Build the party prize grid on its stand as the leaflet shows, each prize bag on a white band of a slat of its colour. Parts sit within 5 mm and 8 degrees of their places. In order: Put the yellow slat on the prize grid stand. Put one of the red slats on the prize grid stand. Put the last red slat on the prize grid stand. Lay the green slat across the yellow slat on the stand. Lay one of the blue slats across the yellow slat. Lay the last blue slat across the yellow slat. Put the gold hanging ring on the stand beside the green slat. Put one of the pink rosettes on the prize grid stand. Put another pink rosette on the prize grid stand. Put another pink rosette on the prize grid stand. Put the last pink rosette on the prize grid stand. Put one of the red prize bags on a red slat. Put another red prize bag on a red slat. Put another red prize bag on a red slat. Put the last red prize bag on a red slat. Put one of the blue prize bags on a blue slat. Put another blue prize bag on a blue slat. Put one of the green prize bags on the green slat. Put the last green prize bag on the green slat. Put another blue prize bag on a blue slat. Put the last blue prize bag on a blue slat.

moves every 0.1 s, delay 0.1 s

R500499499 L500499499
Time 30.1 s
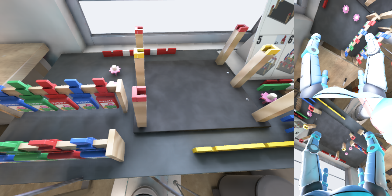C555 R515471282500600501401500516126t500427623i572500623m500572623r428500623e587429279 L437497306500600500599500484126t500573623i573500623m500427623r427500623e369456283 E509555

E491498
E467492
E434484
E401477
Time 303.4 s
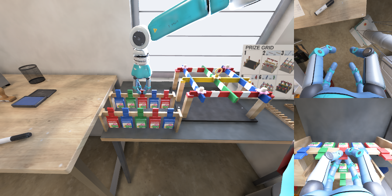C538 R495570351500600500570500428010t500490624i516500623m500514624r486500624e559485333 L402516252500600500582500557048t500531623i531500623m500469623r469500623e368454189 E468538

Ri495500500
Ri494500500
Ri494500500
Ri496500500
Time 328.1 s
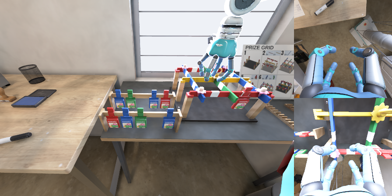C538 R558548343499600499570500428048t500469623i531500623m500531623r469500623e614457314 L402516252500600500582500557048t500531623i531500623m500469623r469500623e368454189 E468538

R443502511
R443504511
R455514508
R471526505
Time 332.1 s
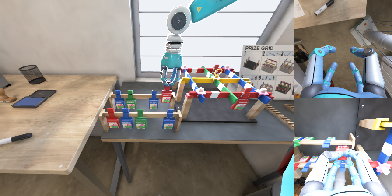C538 R523557348500600500570500428006t500491622i510500622m500510622r490500622e585470331 L402517252500600500582500557048t500531623i531500623m500469623r469500623e368454189 E468538

R512445492499500500500
R523447490
R537457486498500500500
R547468483
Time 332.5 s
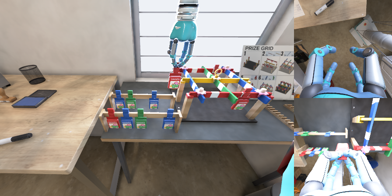C538 R530535344499600500570500428006t500491622i510500622m500510622r490500622e595459327 L402517252500600500582500557048t500531623i531500623m500469623r469500623e368454189 E468538

R552475481498500500500
R554479481497500500500
R555490480
R553504481498500500500
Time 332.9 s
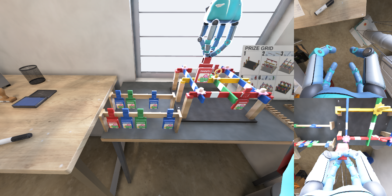C538 R553525336499600496569498428006t500491622i510500622m500510622r490500622e615451312 L402517252500600500582500557048t500531623i531500623m500469623r469500623e368454189 E468538

R542525485498500500500
R529542490
R515546495499500499500
R506542499
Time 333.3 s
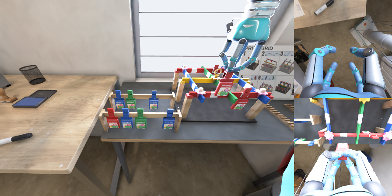C538 R569538330499600494570496428006t500491622i510500622m500510622r490500622e625450300 L402517252500600500582500557048t500531623i531500623m500469623r469500623e368454189 E468538

R501531500500500500500
R500520499
R500510499
Ri480499486r520499487
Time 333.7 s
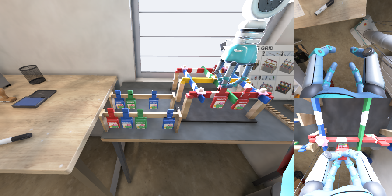C538 R570551330499600494570496428006t500491622i510500622m500510622r490500622e622454305 L402517252500600500582500557048t500531623i531500623m500469623r469500623e368454189 E468538

hold
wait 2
R500500501i480499486r520499487
R500501503501500500500i480499486r520499487
R500501504i480499486r520499487
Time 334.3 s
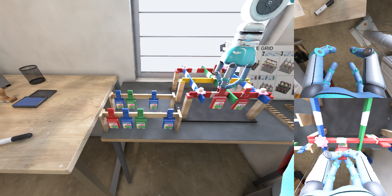C538 R570551330500600494570496428006t500491622i510500622m500510622r490500622e622455305 L402517252500600500582500557048t500531623i531500623m500469623r469500623e368454189 E468538

R500500505501500500500i480499486r520499487
R499501505502500500500i480499486r520499487
R499501505i480499486r520499487
R499501505501500500500i480499486r520498487
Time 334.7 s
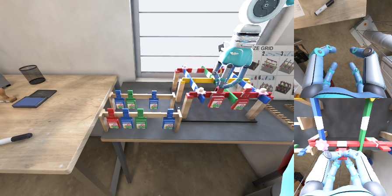C538 R569552333500600496570497428006t500491622i510500622m500510622r490500622e622455306 L402517252500600500582500557048t500531623i531500623m500469623r469500623e368454189 E468538

R500501505502500500500i480498486r520498487
R500501504i480498486r520498487
R500501504501500500500i480498486r520498487
R499502504i480498486r520498487
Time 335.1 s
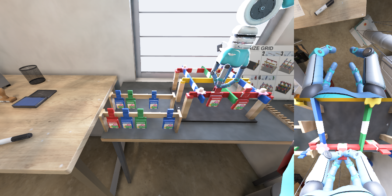C538 R569553335500600498570499428006t500491622i510500622m500510622r490500622e621456307 L402517252500600500582500557048t500531623i531500623m500469623r469500623e368454189 E468538

R499503502501500500500i480498486r520498487e495500504
R500504500i480498486r520498487
R500504500i480498486r520498487
R501505500i480498486r520498487
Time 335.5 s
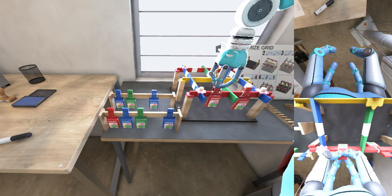C538 R569554336500600499570499428006t500491622i510500622m500510622r490500622e620456308 L402516252500600500582500557048t500531623i531500623m500469623r469500623e368454189 E468538

R501505500i480498486r520498487
R501504499i480498486r520498487
R500504499i480498486r520498487
R500505500i480498486r520498487
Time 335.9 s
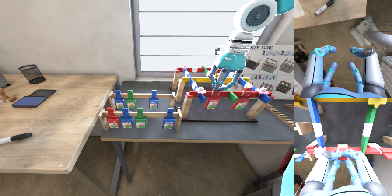C538 R569557335500600499570499428006t500491622i510500622m500510622r490500622e619457309 L402516252500600500582500557048t500531623i531500623m500469623r469500623e368454189 E468538

R501505500i480498486r520498487
R501502500i480498486r520498487
R501499500i480498486r520498488
Ri480498486r520498488
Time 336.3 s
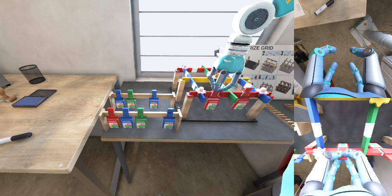C538 R569558336500600499570499428006t500491622i510500622m500510622r490500622e619457310 L402516252500600500582500557048t500531623i531500623m500469623r469500623e368454189 E468538

R500499500i480498486r520498488
Ri480498486r520498488
Ri480498486r520498488
Ri480498486r520498487
Rt500507496i489499494m500489494r511499495
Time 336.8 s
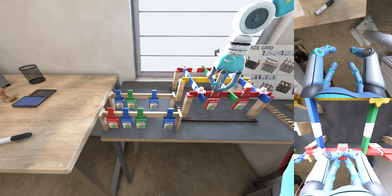C538 R569558335500600499570499428006t500491622i510500622m500510622r490500623e619457310 L402516252500600500582500557048t500531623i531500623m500469623r469500623e368454189 E468538

R501500500t500501500i499500500m500499500r501500500
Rt500499500i501500500m500501500r499500500
R501500500t500497500i503500500m500502500r498500500
Rt500496499i503500499m500503499r497500499
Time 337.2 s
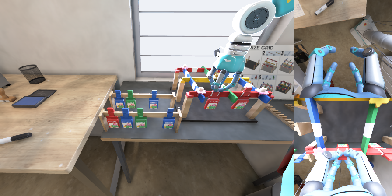C538 R569558335500600499570499428010t500489623i511500623m500512623r488500623e619457310 L402516252500600500582500557048t500531623i531500623m500469623r469500623e368454189 E468538

Rt500492500i508500500m500508500r491500500
R500499500t500490500i511500500m500511500r489500500
Rt500493501i508500501m500508501r489500500
Ri504500501m500504501r496500501
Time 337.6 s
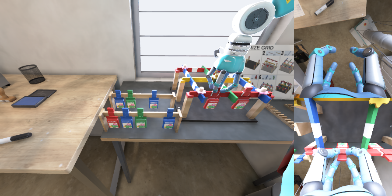C538 R569558336500600499570499428027t500480623i519500622m500520622r480500623e619457310 L402516252500600500582500557048t500531623i531500623m500469623r469500623e368454189 E468538

R500493499t500493500i508500500m500507500r493500500
R500485499t500491500i509500500m500509500r492500500
R501474499
R501462499
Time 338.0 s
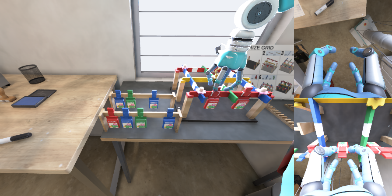C538 R569554336500600499570499428043t500472623i528500623m500528623r472500623e619456309 L402516252500600500582500557048t500531623i531500623m500469623r469500623e368454189 E468538

R490463498500490500500
R471477495500474500500
R456493494500461500500
R448504493500455500500
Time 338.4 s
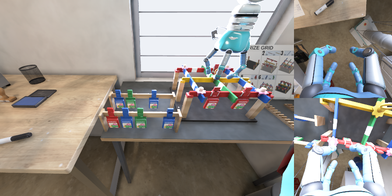C538 R561542335500600499585499448048t500469623i530500623m500531623r469500623e620453307 L402516252500600500582500557048t500531623i531500623m500469623r469500623e368454189 E468538

R446509492500453501500e461513536
R446510492500452501500e457512534
R446510492501452501500e452513531
R446510492500452501500
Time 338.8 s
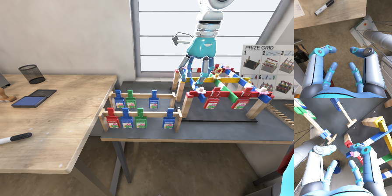C538 R537546332501600499599499517048t500469623i530500623m500531623r469500623e604458322 L402516252500600500582500557048t500531623i531500623m500469623r469500623e368454189 E468538

R446510492500453502500
R446510492500453502500
R446509492501452501500e446513513
R446509492501452501500e444512509
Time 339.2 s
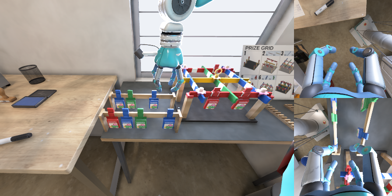C538 R513551328500600499563500578048t500469623i530500623m500531623r469500623e582466332 L402517252500600500582500557048t500531623i531500623m500469623r469500623e368454189 E468538

R446510491500452501500e447511504
R446510492500452502500
R447510492500452501500
R448508492500453501500
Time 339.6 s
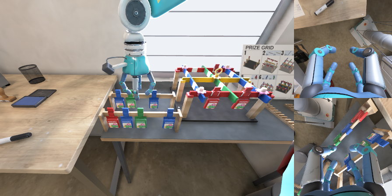C538 R489556325500600500496500600048t500469623i530500623m500531623r469500623e558471334 L402516252500600500582500557048t500531623i531500623m500469623r469500623e368454189 E468538

R453508493500458502500
R460506494501464502500
R470505496501473501500
R480503497500482501500
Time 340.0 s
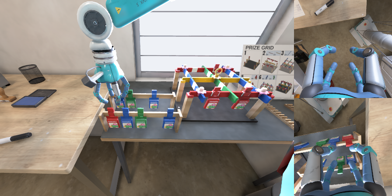C538 R470559323500600500441500581048t500469623i530500623m500531623r469500623e538477330 L402516252500600500582500557048t500531623i531500623m500469623r469500623e368454189 E468538

R489501498500489501500
R495499499500494500500
hold
R500499499
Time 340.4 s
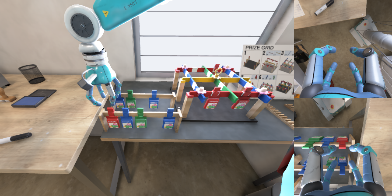C538 R465560322500600500430501571048t500469623i530500623m500531623r469500623e532479328 L402516252500600500582500557048t500531623i531500623m500469623r469500623e368454189 E468538

hold
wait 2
R501501498t500504500i497500500m500496500r504500500
R502504497501501501500t500505500i496500500m500495500
R502508496t500505500i496500500r504500500
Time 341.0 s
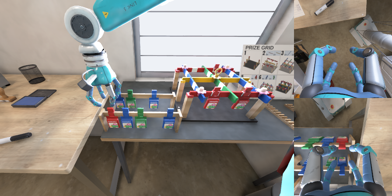C538 R465561322500600500430500572045t500471623i529500623m500529623r470500623e532479328 L402516252500600500582500557048t500531623i531500623m500469623r469500623e368454189 E468538

R502510497t500505500i496500500m500495500r504500500
R502511497t500505500i496500500m500495500r504500500
R501511498t500505500i496500500m500495500r504500500
R500510499t500505500i496500500m500495500r504500500
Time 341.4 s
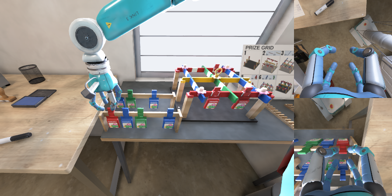C538 R466566321499600500431499572033t500478623i525500623m500524623r475500623e532481327 L402516252500600500582500557048t500531623i531500623m500469623r469500623e368454189 E468538

R500508499t500505500i496500500m500495500r504500500
R501506499t500505500i496500500m500495500r504500500
R501504500t500505500i496500500m500495500r505500500
Rt500505500i496500500m500495500r505500500
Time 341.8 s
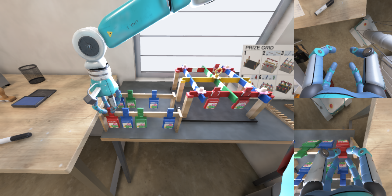C538 R466570321499600500431499572021t500484623i520500623m500518623r479500623e532484326 L402516252500600500582500557048t500531623i531500623m500469623r469500623e368454189 E468538

R500500499t500505500i496500500m500495500r505500500
Rt500505500i496500500m500495500r505500500
Rt500505500i495500500m500495500r505500500
Ri495500500m500499500r505500500
